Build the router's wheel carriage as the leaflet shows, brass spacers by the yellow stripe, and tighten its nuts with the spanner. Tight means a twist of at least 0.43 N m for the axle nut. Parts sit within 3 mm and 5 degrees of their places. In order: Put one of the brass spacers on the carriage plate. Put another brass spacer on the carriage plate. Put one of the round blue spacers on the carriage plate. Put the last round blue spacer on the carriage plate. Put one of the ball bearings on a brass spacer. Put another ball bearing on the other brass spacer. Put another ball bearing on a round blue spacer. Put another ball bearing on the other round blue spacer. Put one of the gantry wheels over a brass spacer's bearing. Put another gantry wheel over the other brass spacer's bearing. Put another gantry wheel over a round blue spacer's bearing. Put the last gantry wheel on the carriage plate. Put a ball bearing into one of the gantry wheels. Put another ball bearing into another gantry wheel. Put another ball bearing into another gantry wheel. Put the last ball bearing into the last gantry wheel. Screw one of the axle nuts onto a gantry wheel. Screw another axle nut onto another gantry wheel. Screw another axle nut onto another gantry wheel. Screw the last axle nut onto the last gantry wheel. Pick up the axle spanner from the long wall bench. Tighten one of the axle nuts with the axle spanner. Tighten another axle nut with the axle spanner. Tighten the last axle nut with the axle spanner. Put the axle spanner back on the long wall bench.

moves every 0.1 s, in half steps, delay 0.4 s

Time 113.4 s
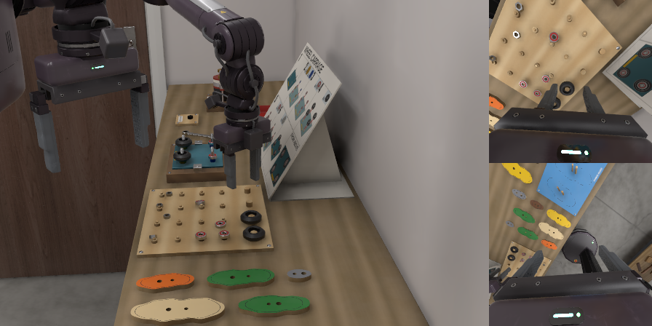C523 R452567415500600500423500436110e395486369 L497625512499600500579500562050e453528568

hold
hold
hold
hold
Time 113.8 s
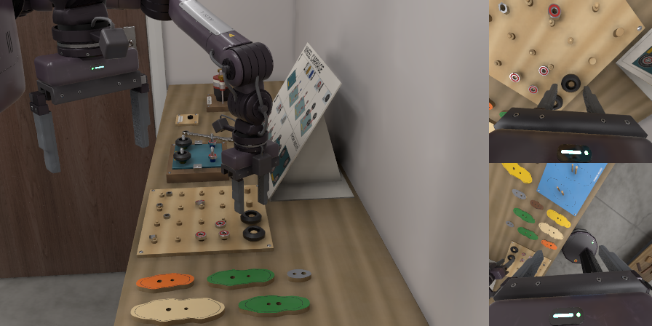C523 R452567415500600500423500436110e395486369 L500635507499600500579500562050e455534557

hold
L496498504
hold
hold
L498500502
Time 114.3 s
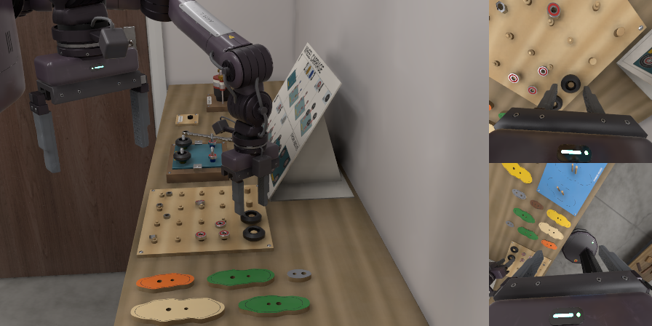C523 R452567415500600500423500436110e395486369 L500635507500600500579500562050e455535557

hold
L498502502
L498514502
L496526502
L496528502
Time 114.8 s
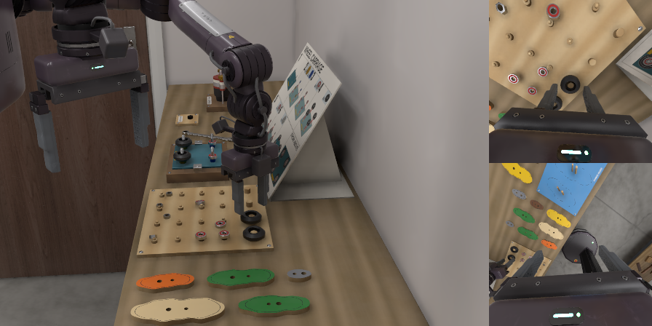C523 R452567415500600500423500436110e395486369 L500635507500600500579500562050e455535558

L498524502
L498514502
hold
hold
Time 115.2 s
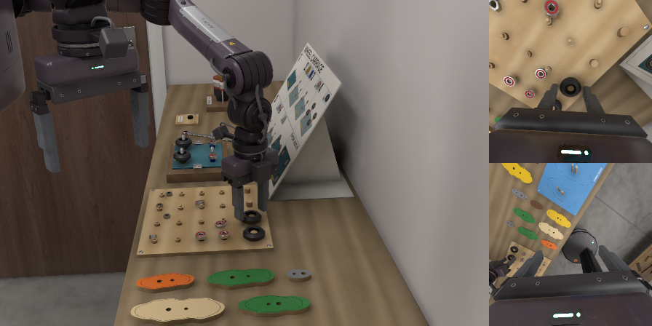C523 R452567415500600500423500436110e395486369 L500639507500600500579500562050e455536557

L498498500500500498486
hold
L498498502500500500500
hold
hold
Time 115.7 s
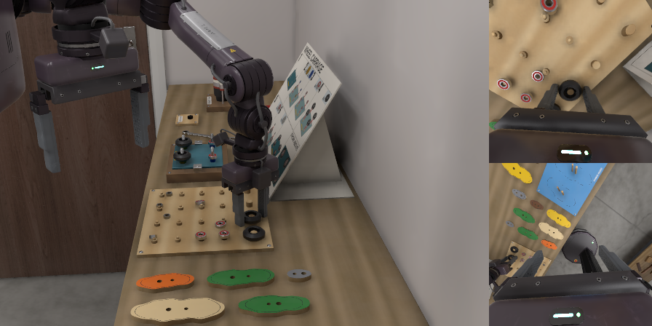C523 R452567415500600500423500436110e395486369 L500642507500600500579500562050e455538556

hold
hold
hold
L496472502
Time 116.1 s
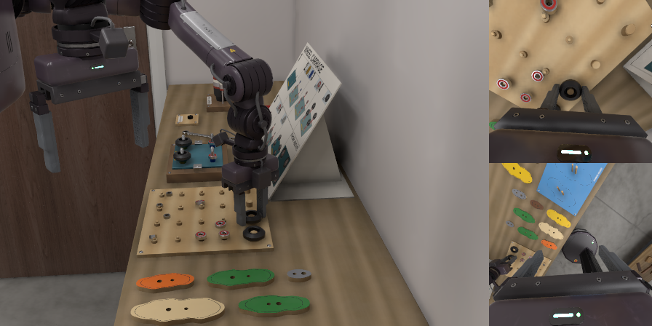C523 R452567415500600500423500436110e395486369 L500642507500600500579500562043e455538556

L496446504
L493424517e500456524
L484418535e491448543
L476430564
L470452586e471460578
Re506498500 L467474601e463464579
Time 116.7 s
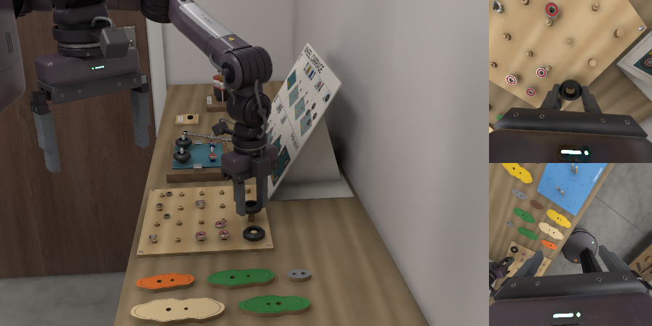C523 R452567415500600500423500436110e395486369 L500634508500600500579500562043e455536558

L463490605e455480577
L461498607e447494580
L463496607e445496572
L461500607e439498570
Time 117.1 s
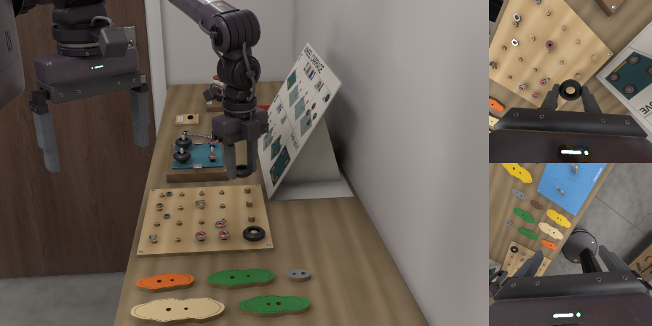C523 R452567415500600500423500436110e395486368 L495621523501600500579499562043e450525573

L461502607e434502565
L465502601e438504552
L466504593e441506544
L473506576e452510533
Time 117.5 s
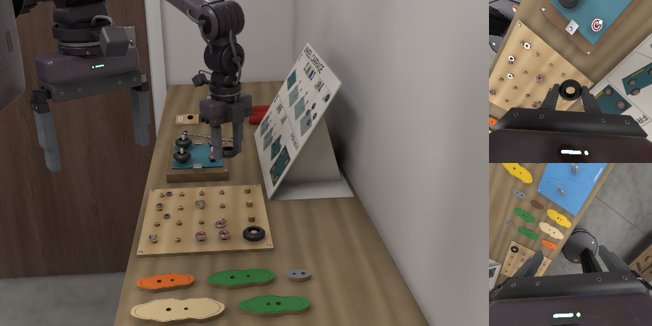C523 R452567416500600500423500436110e395486368 L487620546500600500579500562043e439522591

L480512558
L488516533
L493516515
L496508504
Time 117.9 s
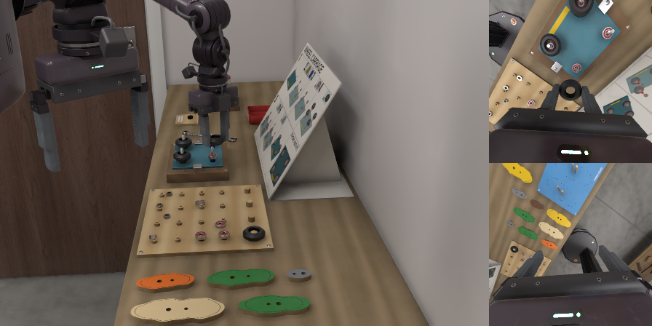C523 R452567416500600500423500436110e395487369 L479621568500600500579500562043e424523604

hold
L498498498
hold
hold
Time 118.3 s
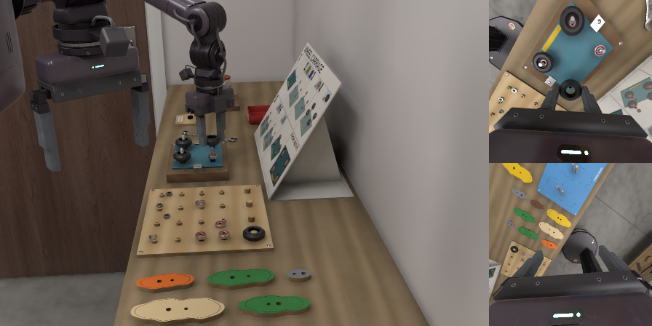C523 R452567416500600500423500436110e395487369 L477625574500600500579500562043e418525607

hold
L498500496
hold
L498498496
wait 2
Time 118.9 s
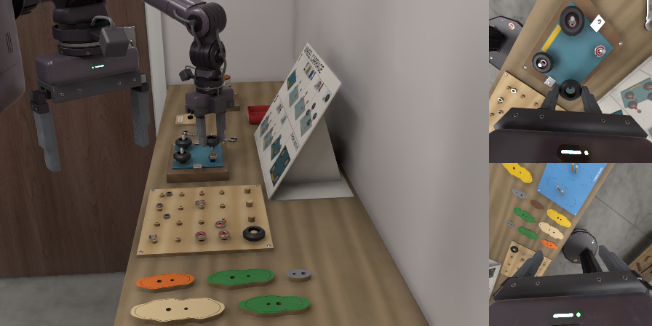C523 R452567416500600500423500436110e395487369 L477625574500600500579500562043e418525607

hold
L498502500
L498506500
L498510500
L498512498
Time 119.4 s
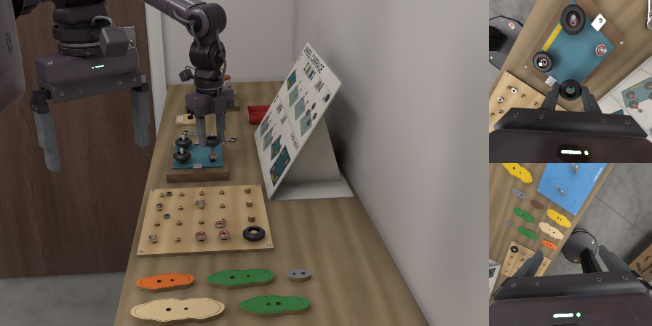C523 R452567416500600500423500436110e395487369 L477625574500600500579500562043e419525607

L498516498
L498520500
L498522500
L498520500
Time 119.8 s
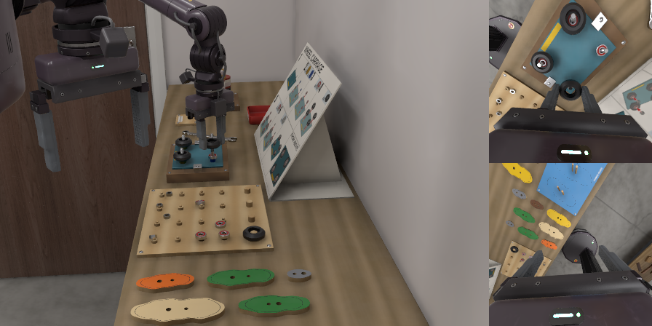C523 R452567416500600500423500436110e395487369 L477627574500600500579500562043e419525607

L498516500
L498510500
hold
L498500498
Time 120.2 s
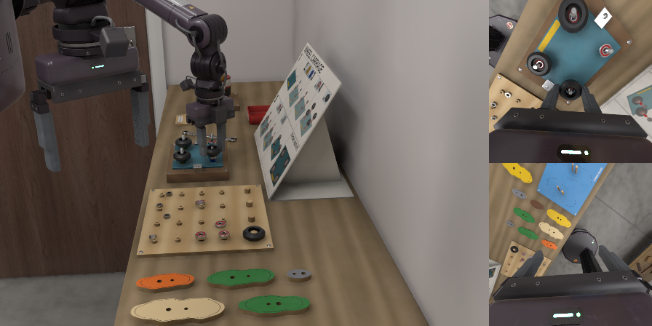C523 R452567416500600500423500436110e395487369 L477632574500600500579500562043e420527606

hold
hold
L498498500500500500510
L498498500500500500507
hold
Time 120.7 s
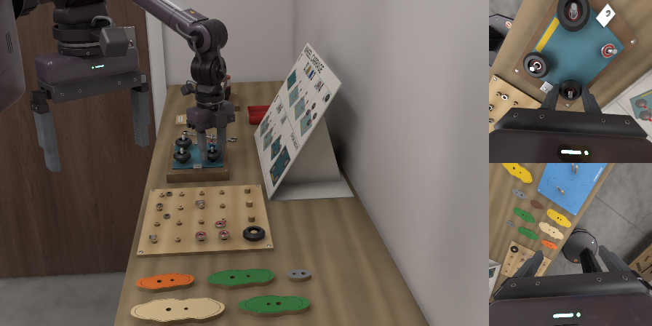C523 R452567416500600500423500436110e395487369 L477634574500600500579500562043e421528605

hold
hold
hold
hold
hold
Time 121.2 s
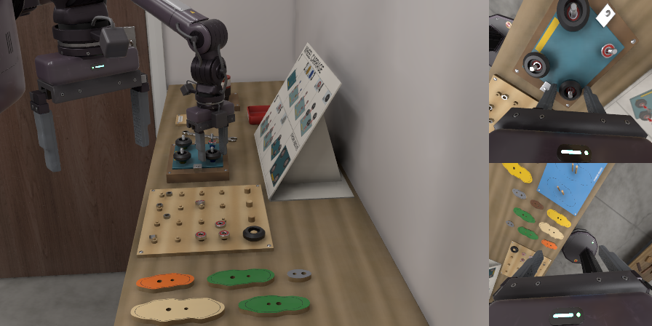C523 R452567416500600500423500436110e395487369 L477634574500600500579500562053e421528605

hold
L498474498
L498452496
L503448482
L507458461
L517472431e546486471
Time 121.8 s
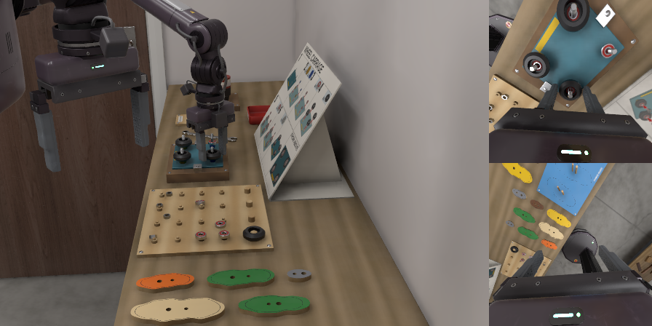C523 R452567416500600500423500436110e395487369 L477634574500600500579500562050e421528605

L525484404e567488453
L528494390e574494443
L528498388e575500431
L528496388
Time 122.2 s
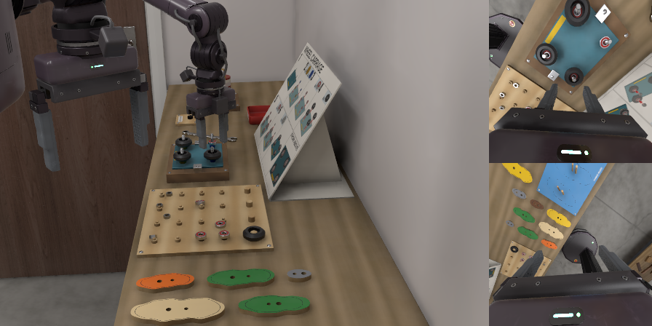C523 R451567416500600500423500436110e395487369 L479624568500600500579500562050e421525605

L528496390
L528498388
L528500390
L530498390e549508404
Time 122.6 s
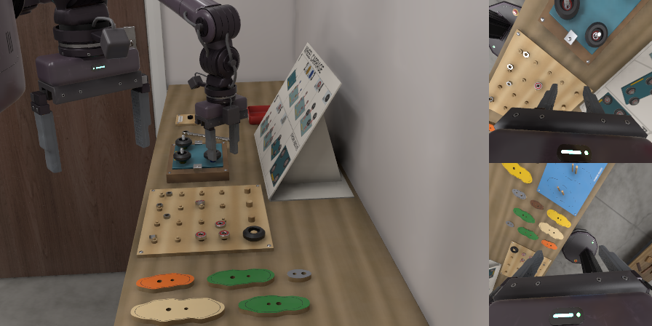C523 R452568416500600500423500436110e395486369 L486623544500600501579500562050e436523594

L528500390e543508399
L529508392e537512393
L525520400e525518392
L519534421
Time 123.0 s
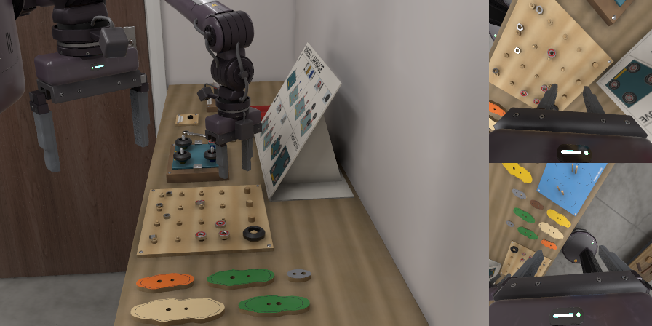C523 R452567416500600500423500436110e395487368 L493622520500600501579500562050e449525576

L514546445
L506548474
L501538492
L500520502
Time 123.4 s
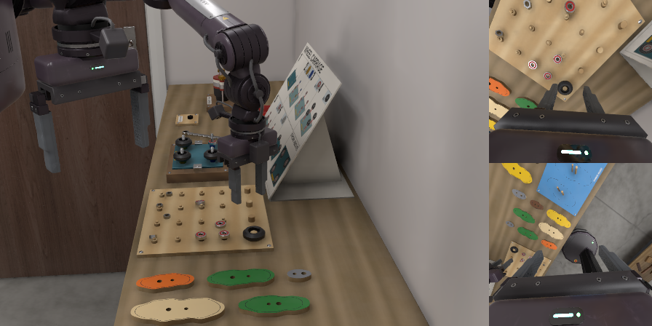C523 R452567415500600500423500436110e395486368 L499626496500600501579500562050e457528553

hold
hold
L496498500
hold
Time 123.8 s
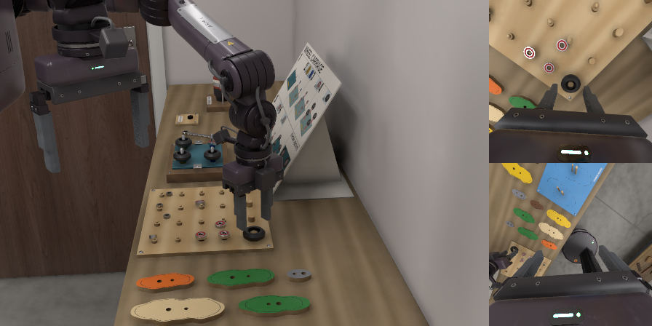C523 R452567415500600500423500436110e395486368 L501635491500600501579500562050e457534542

hold
L496498504
L496498506
hold
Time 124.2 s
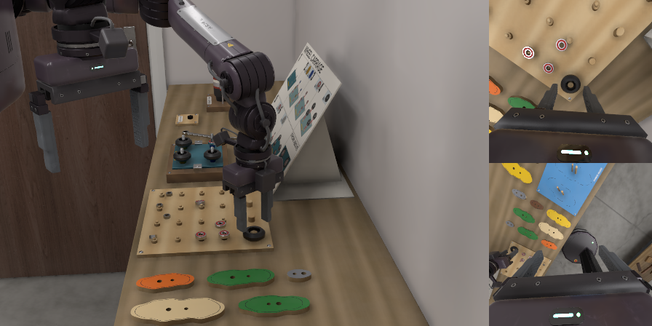C523 R452567415500600500423500436110e395486368 L501635490500600500579500562050e457535542

hold
hold
L498514502
L498528502
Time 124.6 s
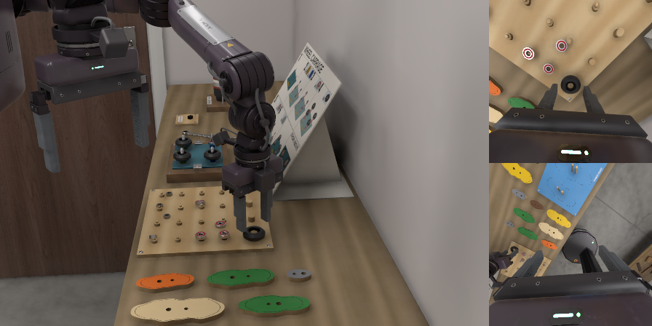C523 R452567415500600500423500436110e395486368 L501635491500600500579500562050e457535543

L496530502
L498524502
hold
L496504504
hold
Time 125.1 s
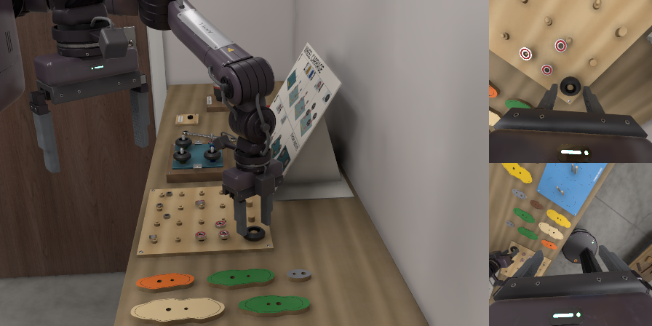C523 R452567415500600500423500436110e395486368 L501638491500600500579500562050e457537542

L496498502500500500486
hold
hold
hold
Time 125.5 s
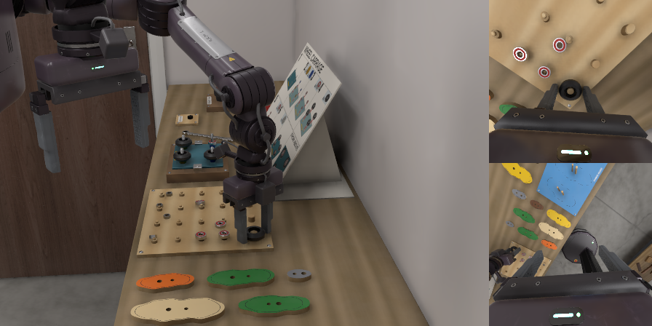C523 R452567415500600500423500436110e395486368 L501642491500600500579500562050e457539541

hold
hold
hold
hold
L498472502500500500504
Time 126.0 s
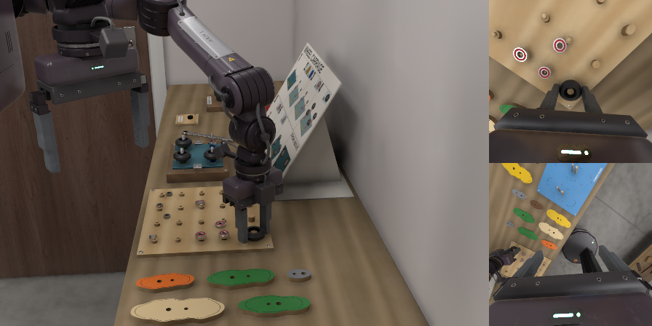C523 R452567415500600500423500436110e395486368 L501642491500600500579500562043e457539541

L498446506
L495424520
L487418537e501448548
L483430565
L478452590
